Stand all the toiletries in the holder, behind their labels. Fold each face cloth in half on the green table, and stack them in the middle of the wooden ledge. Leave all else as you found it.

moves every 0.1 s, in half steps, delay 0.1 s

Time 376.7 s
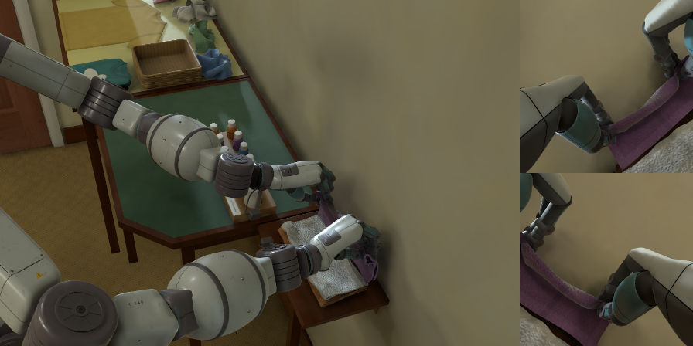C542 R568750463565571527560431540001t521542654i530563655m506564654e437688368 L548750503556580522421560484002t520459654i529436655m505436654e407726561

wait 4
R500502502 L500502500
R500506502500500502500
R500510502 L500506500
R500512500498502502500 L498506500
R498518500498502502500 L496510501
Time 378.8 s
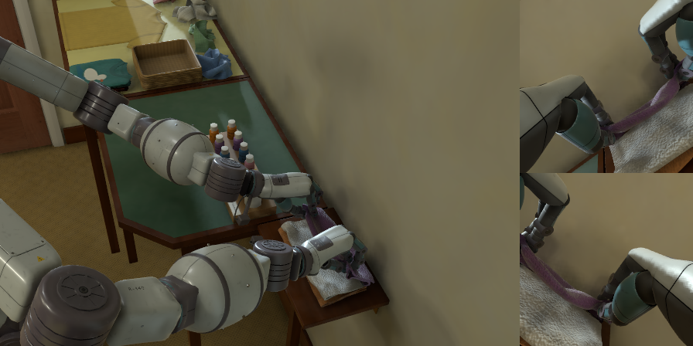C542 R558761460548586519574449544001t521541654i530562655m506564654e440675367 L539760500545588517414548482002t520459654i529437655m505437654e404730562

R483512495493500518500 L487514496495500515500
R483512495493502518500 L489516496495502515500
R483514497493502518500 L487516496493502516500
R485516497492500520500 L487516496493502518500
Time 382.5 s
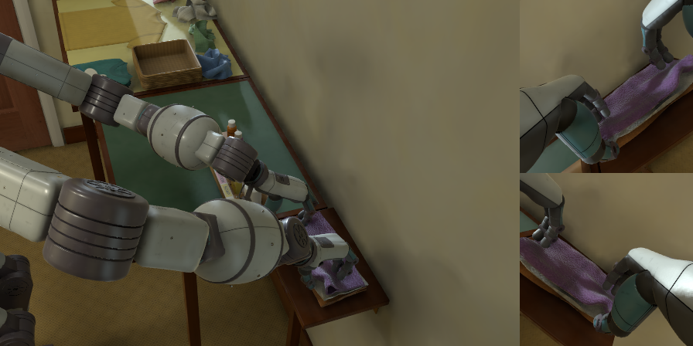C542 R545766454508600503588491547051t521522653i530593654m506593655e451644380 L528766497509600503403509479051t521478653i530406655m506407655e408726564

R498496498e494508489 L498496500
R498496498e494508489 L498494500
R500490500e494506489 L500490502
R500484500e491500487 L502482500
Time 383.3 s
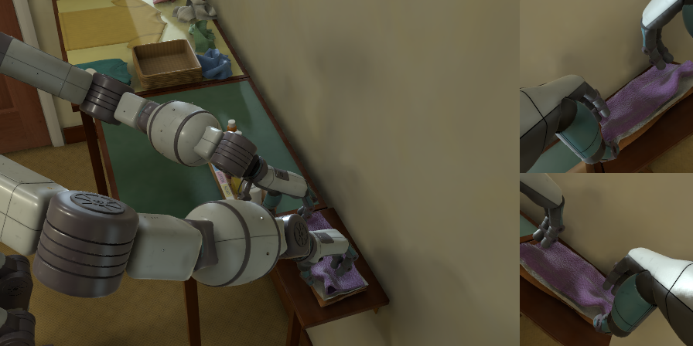C542 R545761454508600503588492547051t521522653i530593654m506593655e447645374 L527761496509600503403509479051t521478653i530406655m506407655e409724565

R485456497e475500466 L487456496
R482452493e472504463 L485452495
R480452492e470508461 L480452492
R478458490e471512463 L476458490
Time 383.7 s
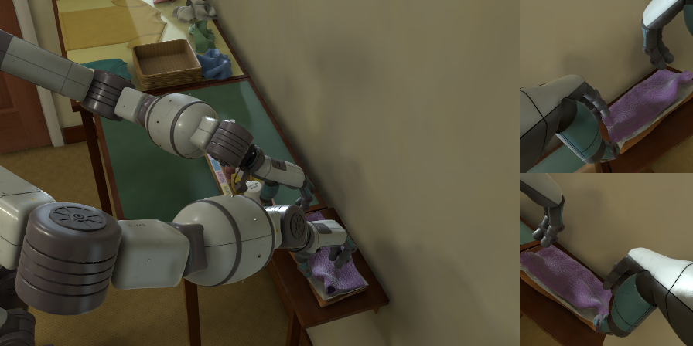C542 R542753453508600503588491547051t521522653i530593654m506593655e443646368 L525753496509600503403510479051t521478653i530406655m506407655e409722566

R478464492e474506468 L478464492
R480470494500500500500 L482470493
R485482495 L487482494
R491486498 L493484495
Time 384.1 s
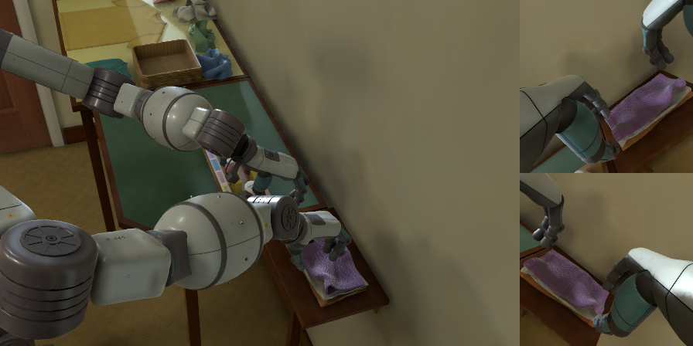C542 R538745451508600503588491547051t521522653i530593654m506593655e437647361 L520745494509600503403509479051t521478653i530406655m506407655e410722567

L495494497500500502500
R500498500
L500500500
hold
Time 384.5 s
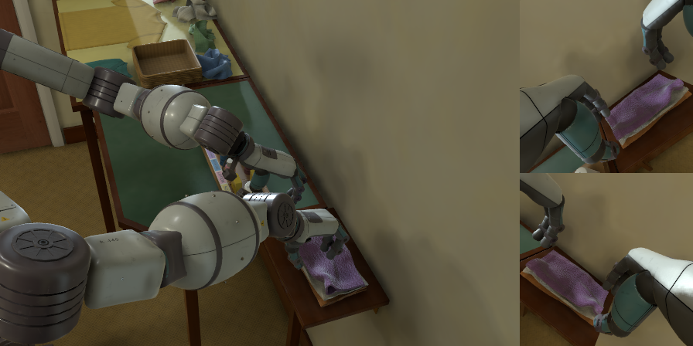C542 R537744451508600503588491547051t521522653i530593654m506593655e436647360 L519744494508600503403509479051t521478653i530406655m506407655e410722567

hold
R498496500t500497500i500503500m500503500 L498496500t500503500i500497500m500497500
R496494499t500494500i500507500m500507500 L494490501t500506500i500494500m500493500
R493488497t500490500i500510500m500510500 L488482502500502498500t500509500i500491500m500490500
R489484496500502498500t500489500i500511500m500511500 L482474503t500511500i500489500m500489500
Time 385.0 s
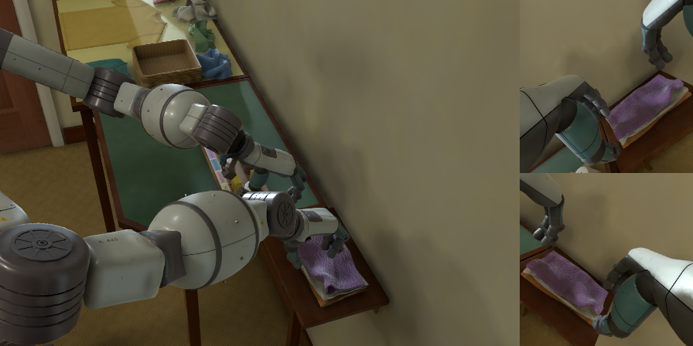C542 R536743451508600503588492547062t521517653i530599654m506599655e436646360 L518742494509600503403509479062t521483653i530401655m506400655e410721568

R485478495t500488500i500511500m500511500 L475466507501502496500t500512500i500489500m500489500e496494523
R482474493501502496500t500488500i500511500m500511500 L470460512t500512500i500489500m500489500
R476470492t500488500i500511500m500511500 L459458518501502496500t500512500i500489500m500489500
R471468489502502498500i500508500m500509500 L448460524502502498500t500509500i500491500m500492500
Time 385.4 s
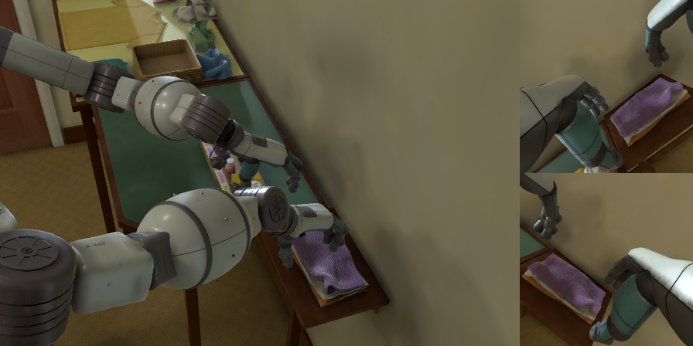C542 R534738450510599504588489546087t521505653i530612655m506611655e433646357 L513735496511599503403512480086t521495654i530389655m506388655e409721571

R463466489501500496500t500495500 L438464536502502498500
R457464488501502496500 L432470548502500498500
R451470487 L427482557e463512564
R449474487500500498500 L426488559
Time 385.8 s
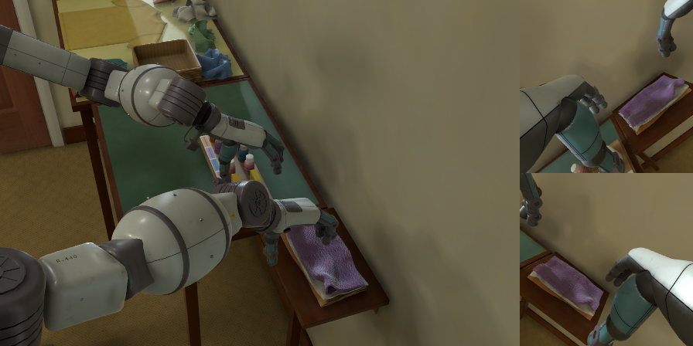C542 R526731448513599504588486545100t521498653i530618655m505618655e426647350 L501729503515599504403515481100t521503654i530382655m506382655e404723580

R449482487e457500466 L428492561
R446486486 L428496559
R444488486502500500500 L428496561502500502500
R442492487 L428494561e447506563
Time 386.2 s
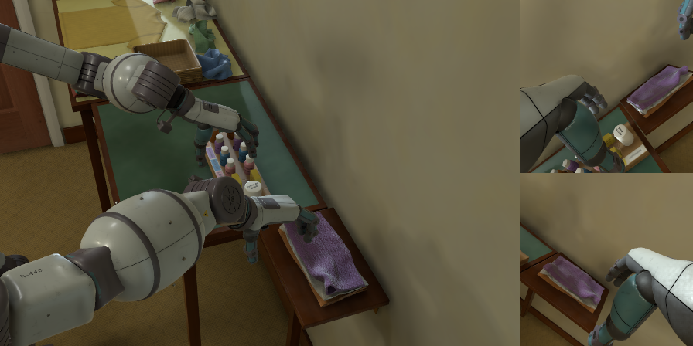C542 R516727445514599504588485545100t521498653i530618655m505618655e417648344 L486727515515599504403515481100t521503654i530382655m506382655e395726593

R442494487 L426494561e445502563
R445494488500500500500 L426494561e443502562
R445496488 L426496561500500502500e438504561
R444494486500500500500 L428494561e436502559
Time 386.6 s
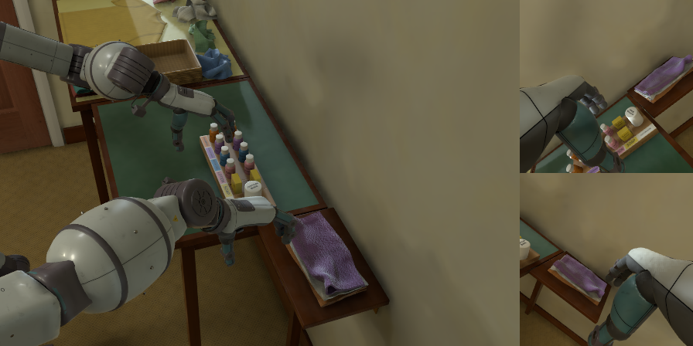C542 R504726442515599505588484545100t521498653i530618655m505618655e407651337 L472726527515599505403516481100t521503654i530382655m506382655e384727606

R442492487 L428494561502500500500e434498559
R444492486500500500500 L428496559e432496558
R449494487 L431494556e435494555
R453494489500500500500 L438494550e438492548
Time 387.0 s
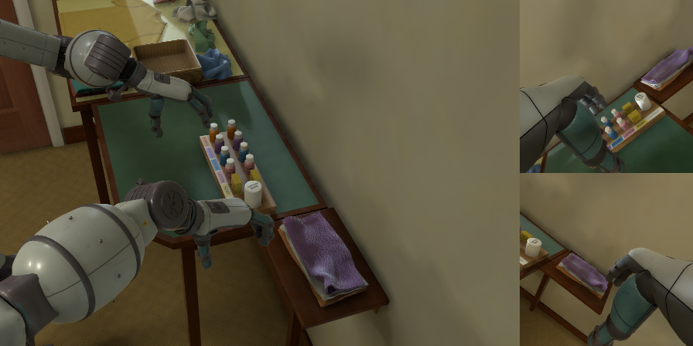C542 R492724439516599505588483545100t521498653i530618655m505618655e395655331 L456724540517598505403517482100t521503654i530382655m506382655e367727621

R460496491 L447496545e445490543
R466496492500500500500 L456498537
R472498493 L465498531500500500500
R477498494 L472498524
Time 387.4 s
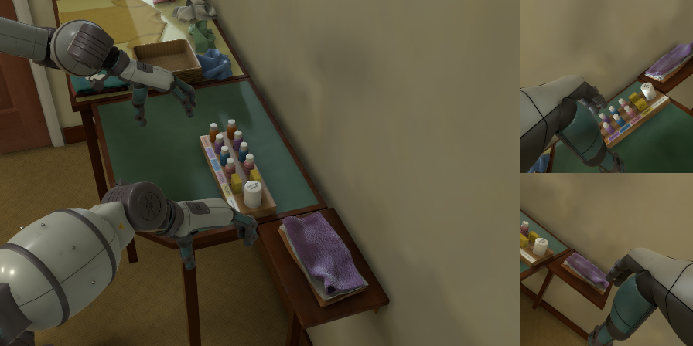C542 R485723438516599505588483545100t521498653i530618655m505618655e389657329 L447723548516598505403517482100t521503654i530382655m506382655e358726627

R485498497 L479498516
R491500498 L488498510
R496500499
hold
